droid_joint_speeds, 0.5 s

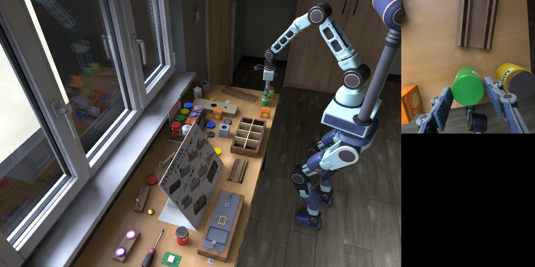R joints 6 39 4 107 -6 35 -20, 506 -24 88, -1 -1 -100, 39 -92 1, 58. Torso joints 355. Base. Camera -166 1540 1214, 46 -59 -66, -80 -59 -3

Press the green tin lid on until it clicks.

[0.01, -0.05, 0.01, 0.00, 0.00, 0.04, -0.01, 0.55, 0.000, 0.000, 0.000, 0.000]
